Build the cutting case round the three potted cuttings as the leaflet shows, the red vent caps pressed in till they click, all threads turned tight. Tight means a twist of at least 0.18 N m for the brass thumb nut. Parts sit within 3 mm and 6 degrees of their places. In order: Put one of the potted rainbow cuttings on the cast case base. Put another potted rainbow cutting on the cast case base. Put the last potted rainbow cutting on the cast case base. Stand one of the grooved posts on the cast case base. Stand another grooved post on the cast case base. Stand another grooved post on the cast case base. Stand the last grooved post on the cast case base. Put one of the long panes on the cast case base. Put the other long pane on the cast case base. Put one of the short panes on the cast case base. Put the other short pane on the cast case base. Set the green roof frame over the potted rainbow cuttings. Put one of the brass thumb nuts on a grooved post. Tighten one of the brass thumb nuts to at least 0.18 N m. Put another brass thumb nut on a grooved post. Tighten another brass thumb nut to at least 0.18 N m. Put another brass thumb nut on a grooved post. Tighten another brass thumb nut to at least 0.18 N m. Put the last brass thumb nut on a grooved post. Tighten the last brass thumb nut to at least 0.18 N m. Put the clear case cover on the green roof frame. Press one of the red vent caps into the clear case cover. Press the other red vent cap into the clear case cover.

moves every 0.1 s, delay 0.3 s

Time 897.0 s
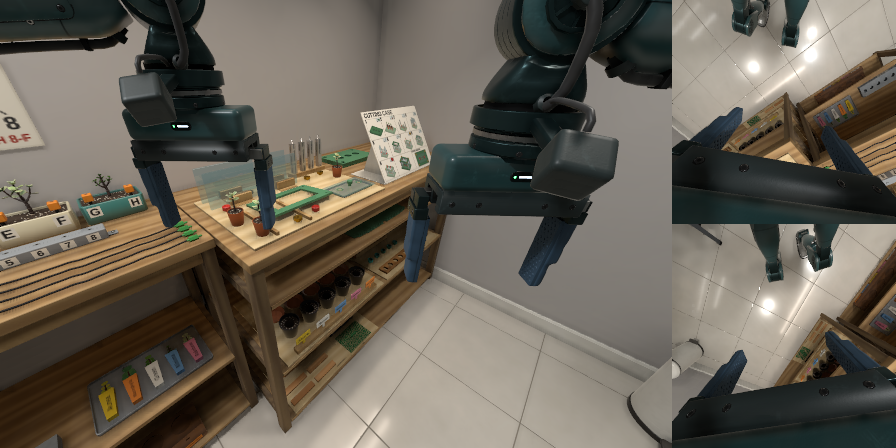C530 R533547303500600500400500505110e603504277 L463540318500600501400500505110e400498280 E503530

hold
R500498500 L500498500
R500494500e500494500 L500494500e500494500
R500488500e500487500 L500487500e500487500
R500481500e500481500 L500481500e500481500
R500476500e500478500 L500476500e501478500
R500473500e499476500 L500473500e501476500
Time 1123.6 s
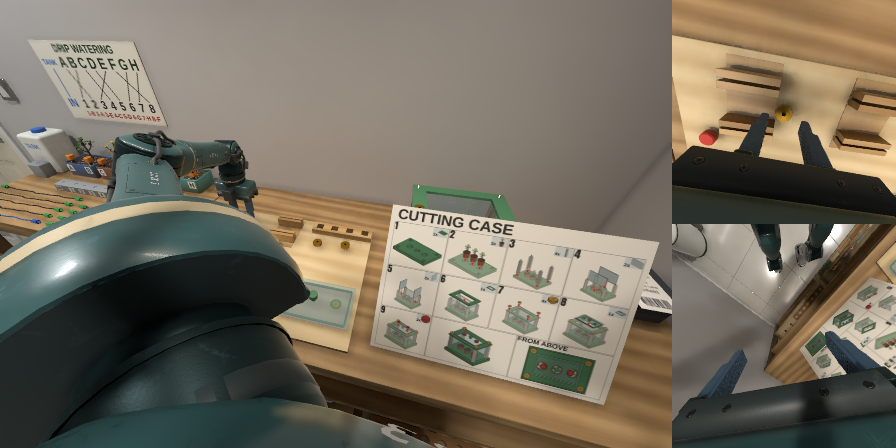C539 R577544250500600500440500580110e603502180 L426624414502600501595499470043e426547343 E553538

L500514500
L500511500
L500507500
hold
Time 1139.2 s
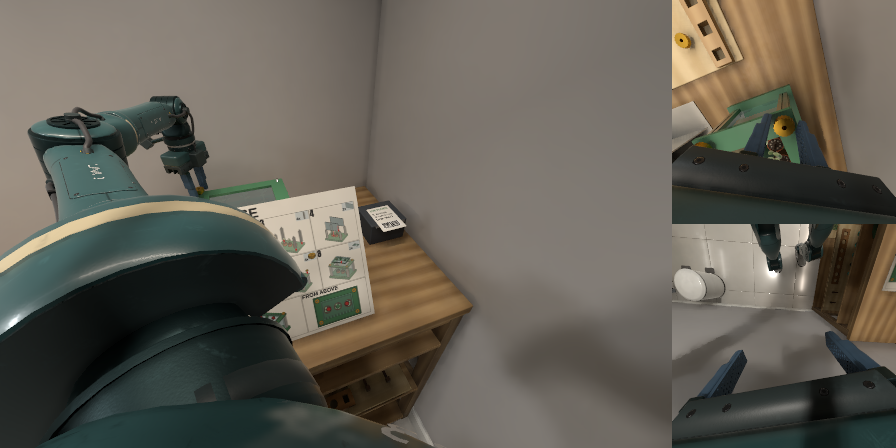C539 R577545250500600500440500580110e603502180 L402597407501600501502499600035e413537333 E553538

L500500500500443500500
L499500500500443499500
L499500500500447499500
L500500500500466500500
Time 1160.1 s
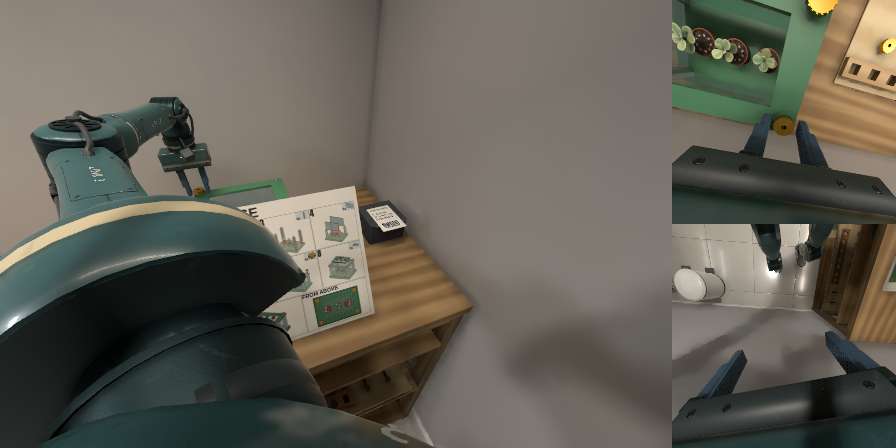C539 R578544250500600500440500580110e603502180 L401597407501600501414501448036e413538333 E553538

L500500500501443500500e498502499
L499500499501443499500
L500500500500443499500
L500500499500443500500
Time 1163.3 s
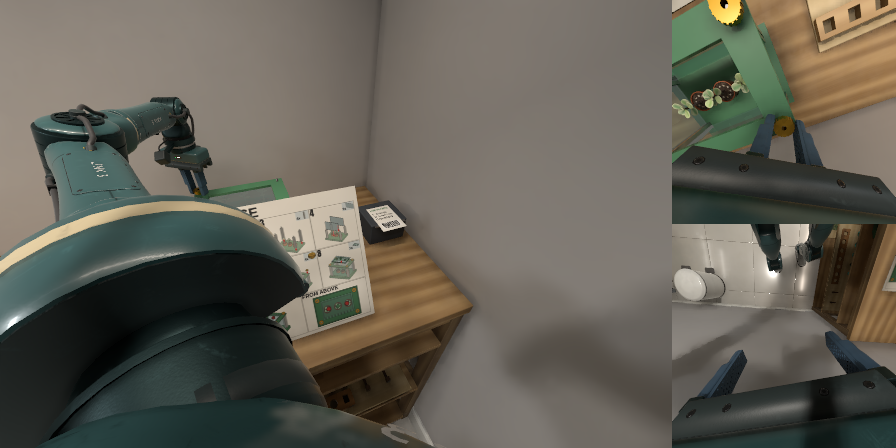C539 R577544250500600500440500580110e603502180 L402597407501600500403501526026e414536333 E553538

L500500500500542500500
L500500500500552500500e498504499
L500500500500554500500
L500500500500554500500
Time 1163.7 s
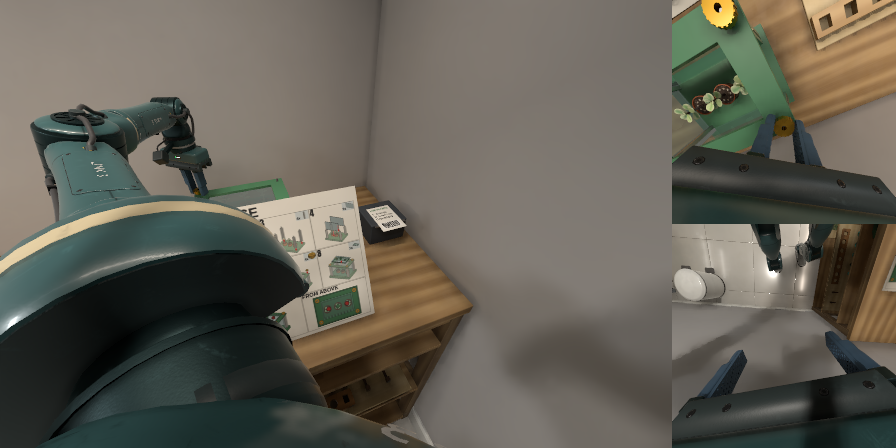C539 R577544250500600500440500580110e603502180 L402597407501600500411500545026e414536333 E553538

L500500499499555500500
L500500499499555500500
L500500499499555500500
L500500499499554500500
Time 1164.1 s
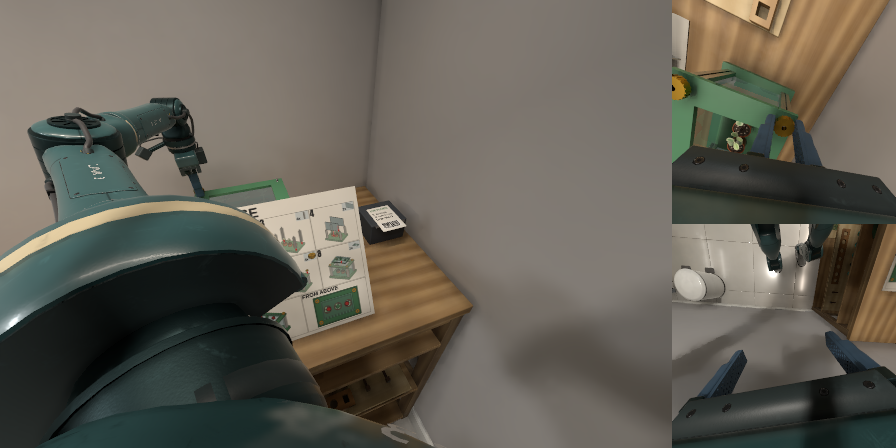C539 R577545250500600500440500580110e603502180 L402597407501600501467499594026e413537333 E553538

L500500499499554501500
L500500499499555501500e500503500
L499500499499555501500
L499500499499555501500
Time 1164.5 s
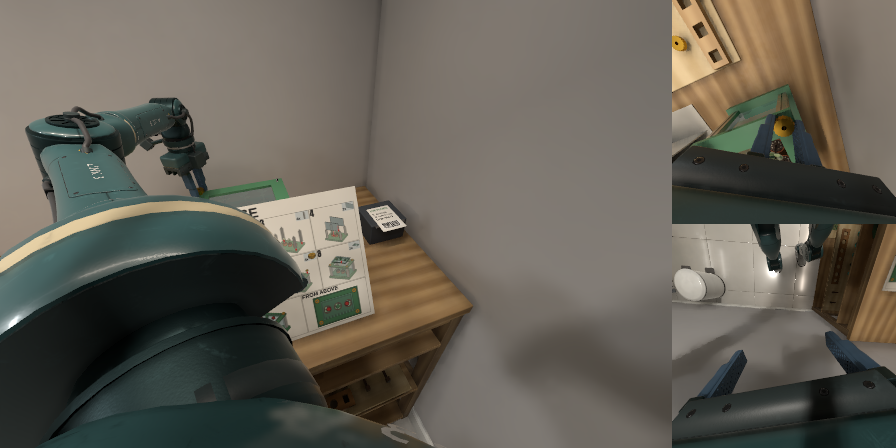C539 R577545250500600500440500580110e603502180 L402597407501600502543498590026e413536332 E553538

L499500499499554501500
L499500499499554501500
L499500499499555501500
L499500499500555501500e499502500
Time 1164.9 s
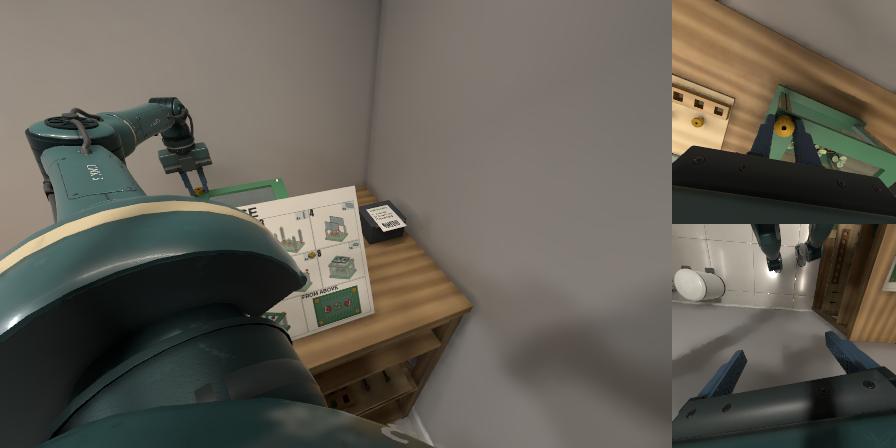C539 R577544250500600500440500580110e603502180 L402597407502600501594498534026e413537332 E553538

L499500499500555501500
L498500500500555501500
L498500500500555501500
L498500500500554501500
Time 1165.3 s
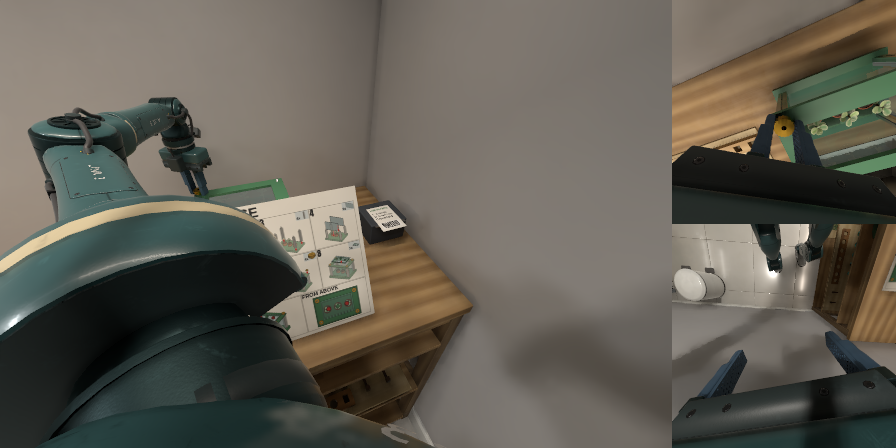C539 R577544250500600500440500580110e603502180 L402597407502600501591499458026e413538333 E553538

L498500500500554501500e499504498
L499500500500555501500
L500500501500556500500
L501500500500556500500
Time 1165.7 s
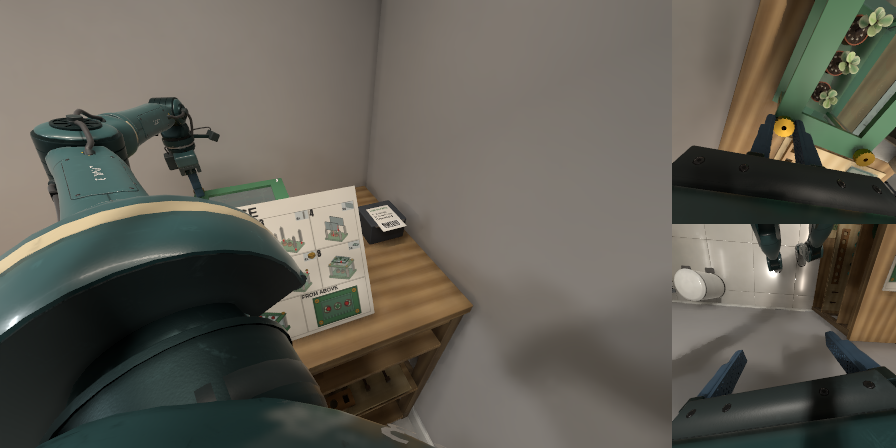C539 R577544250500600500440500580110e603502180 L401597407501600500527500404026e413538333 E553538

L501500500500557500500
L501500499500557500500
L500500499500554500500
L499500499500540500500
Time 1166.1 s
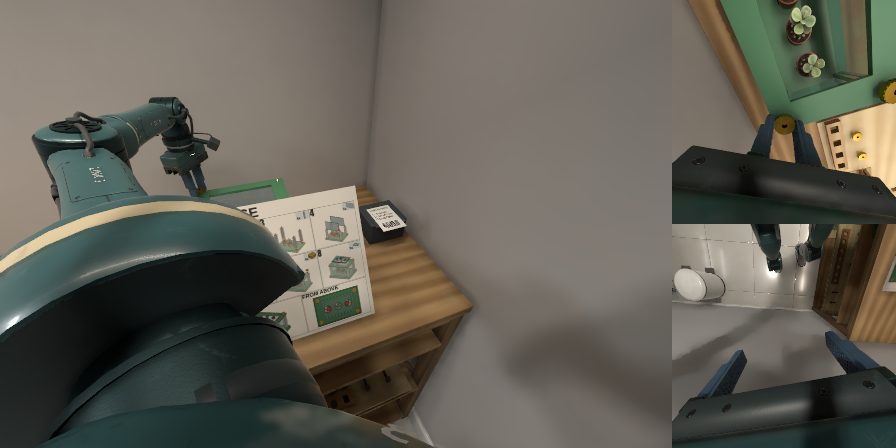C539 R577544250500600500440500580110e603502180 L401597407501600501461501408027e413538333 E553538

L499500499499526501500
L499500499499514501500
L499500499500507500500
L499500500500503500500
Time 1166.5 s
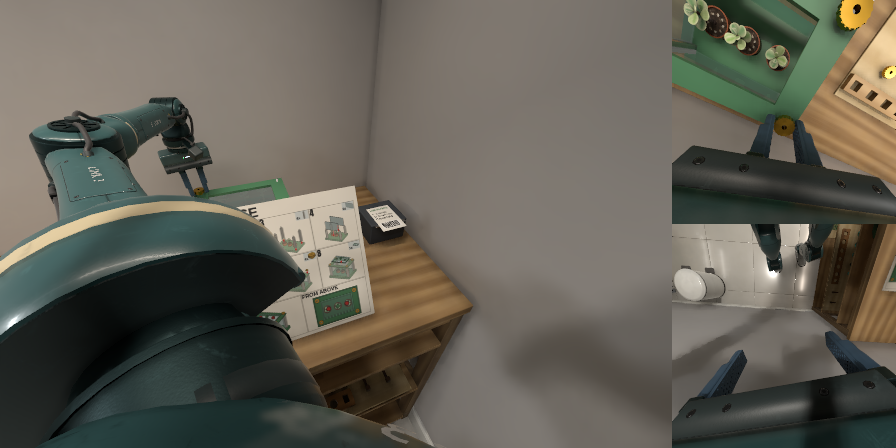C539 R577544250500600500440500580110e603502180 L401597407501600501413502450026e413538333 E553538

hold
hold
L499500500500504500500
L499500500500507500500
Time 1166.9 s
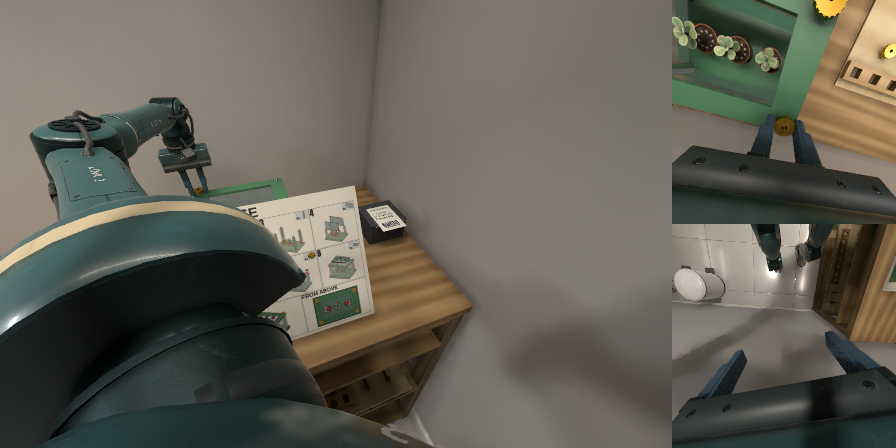C539 R577544250500600500440500580110e603502180 L401597407501600501409501459025e413538333 E553538

hold
hold
hold
L499500499500501501517
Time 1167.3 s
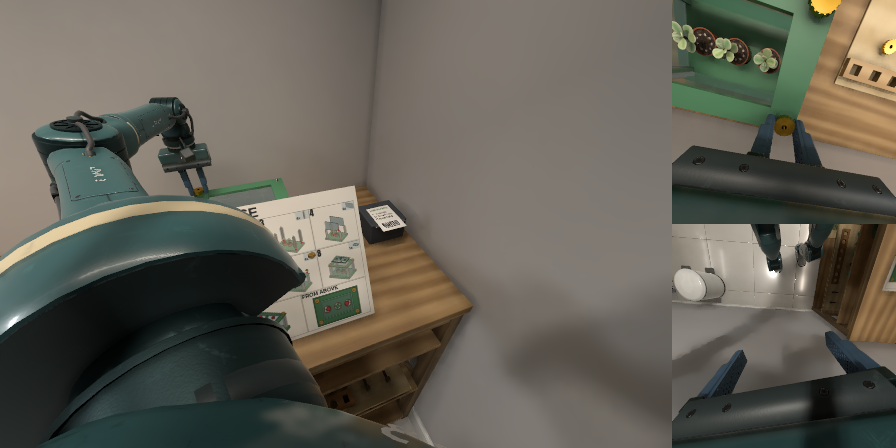C539 R577544250500600500440500580110e603502180 L401597407501600501407502464025e414538333 E553538

hold
hold
hold
hold
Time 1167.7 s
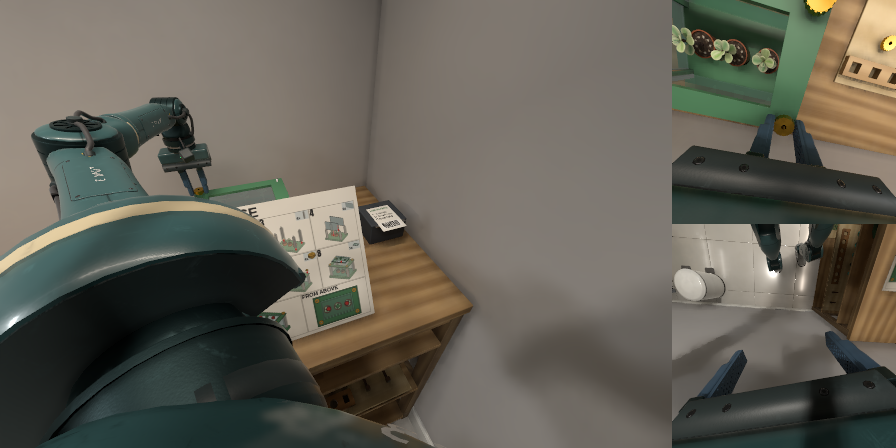C539 R577544250500600500440500580110e603502180 L401597407501600501407501464036e413538333 E553538

hold
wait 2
L500490498500499499500
L497481494500495500500e493499493
L488484479500483500500
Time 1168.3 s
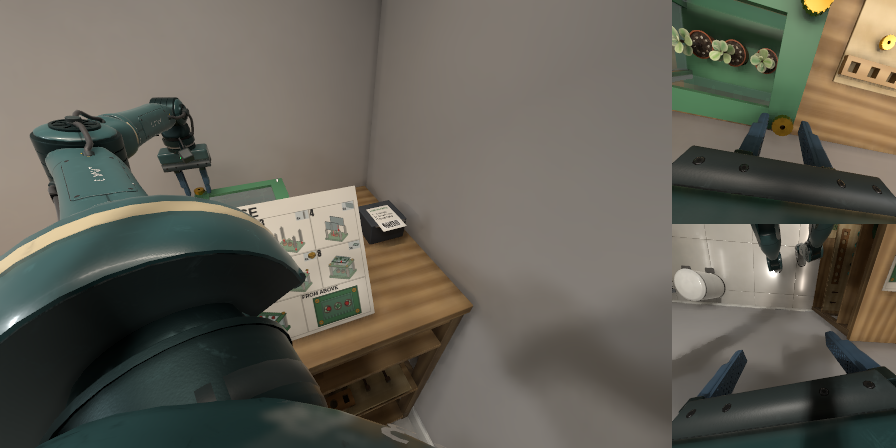C539 R577544250500600500440500580110e603502180 L401597407500600501406501465042e413538333 E553538

L481495465500472500500
L475504455500465500500
L475509454500464499500
L476512454500463499500e477495457
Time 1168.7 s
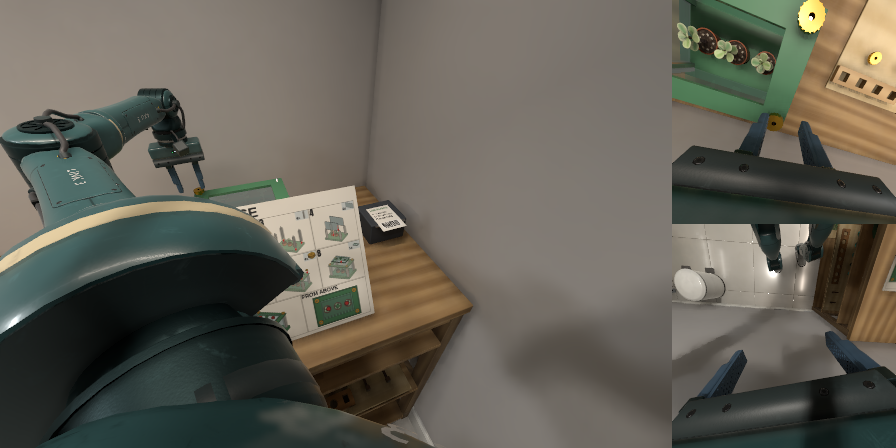C539 R578544250500600500440500580110e603502180 L396592397500600501420501440042e406535325 E553538

L476515455500463499500
L476517455500464500500
L475519455500464500500
L476524455500465499500
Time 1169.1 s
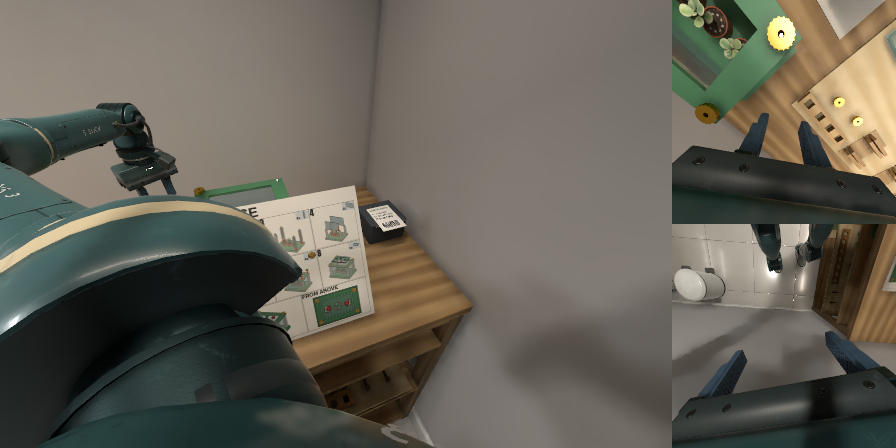C539 R577544250500600500440500580110e603502180 L387597380501600501455501411042e396532306 E553538

L477530457500466499500e492506465
L480537463500470499500e493514474
L483542470500476500500
L489538481500485500500
